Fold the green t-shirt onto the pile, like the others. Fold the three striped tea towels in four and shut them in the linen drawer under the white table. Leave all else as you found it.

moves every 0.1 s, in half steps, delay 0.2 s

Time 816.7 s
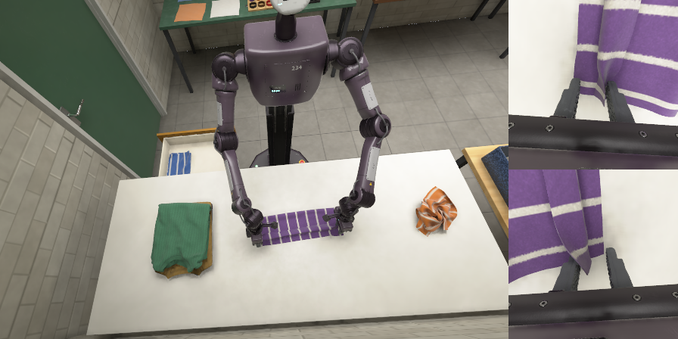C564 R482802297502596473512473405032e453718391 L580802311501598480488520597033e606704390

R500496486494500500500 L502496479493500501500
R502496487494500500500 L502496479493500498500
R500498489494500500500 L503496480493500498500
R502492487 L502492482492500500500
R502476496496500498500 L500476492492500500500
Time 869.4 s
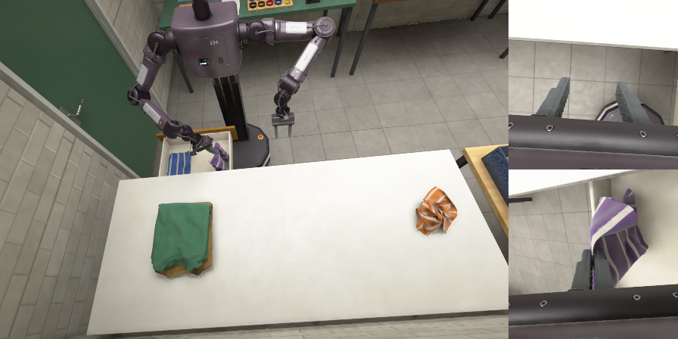C564 R422794421550587496413550496003e332725472 L519770426501592460400500496058e566679506

R452520499
R453520500
R456520500
R462522501
R466522499
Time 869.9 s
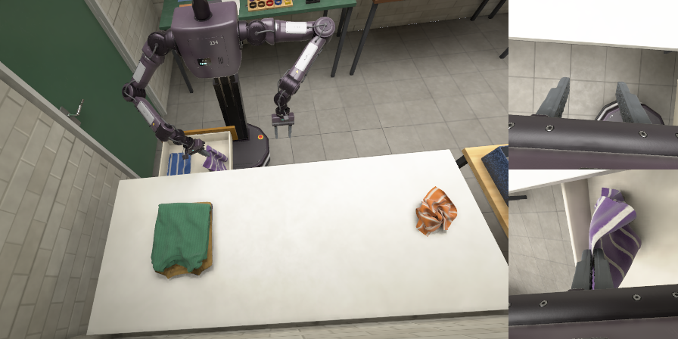C564 R410799420550587497413550496003e326722475 L519770426501592460400500496058e566679506

R466522499
R466520499
R465522501
R467524501
R470528501
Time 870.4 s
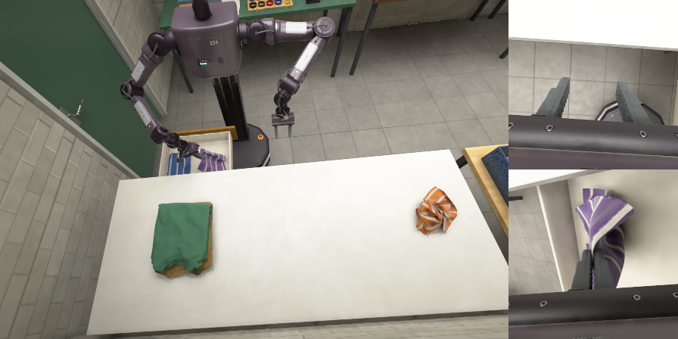C564 R400806420550587497413550496003e324720478 L519770426501592460400500496058e566679506

R470528501
R470528501499500499500
R469528499500500497500
R470526501
R483514502
